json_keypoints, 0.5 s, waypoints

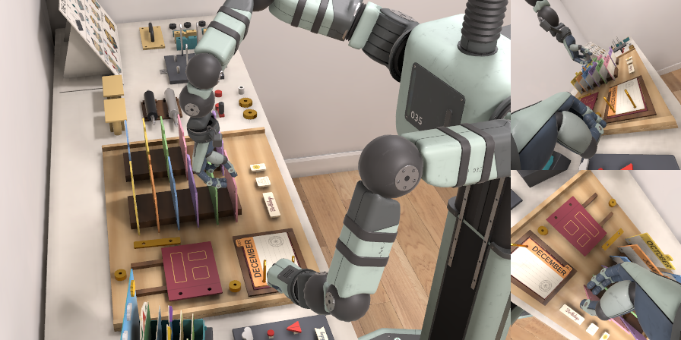R 424 -265 173, -67 24 -71, 65 -29 -71, 18, tips 13 24 105, 20 55 105, 5 55 105, -8 34 55. L 423 13 101, -22 -32 -92, -30 92 -25, 0, tips 18 -37 68, 14 -41 105, 5 -36 63, -8 -34 56. Base. Camera 905 812 1087, -36 -71 -60, -89 45 1
{"right": {"points": [503.8, -292.9, 258.0, 411.4, -259.2, 186.6, 435.8, -270.2, 159.9], "thumb": [12.6, 24.4, 104.5], "index": [19.9, 54.5, 105.1], "middle": [5.0, 55.0, 105.3], "ring": [-8.3, 34.1, 55.2]}, "left": {"points": [449.0, 51.1, 211.6, 420.2, 22.1, 98.3, 426.2, 3.7, 103.2], "thumb": [17.9, -37.1, 67.8], "index": [14.3, -40.6, 104.7], "middle": [5.3, -36.3, 62.8], "ring": [-8.2, -33.9, 56.1]}, "base": [0.0, 0.0, 0.000]}

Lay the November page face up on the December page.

{"right": {"points": [466.3, -378.0, 299.4, 422.5, -356.9, 188.1, 457.4, -367.5, 178.7], "thumb": [12.8, 24.3, 104.5], "index": [19.8, 54.1, 105.1], "middle": [4.9, 55.1, 105.3], "ring": [-8.3, 34.1, 54.8]}, "left": {"points": [448.9, 50.3, 211.7, 420.1, 21.5, 98.4, 426.1, 3.0, 103.3], "thumb": [18.6, -37.0, 68.2], "index": [13.7, -40.3, 104.7], "middle": [5.4, -36.1, 63.2], "ring": [-8.0, -34.1, 55.6]}}
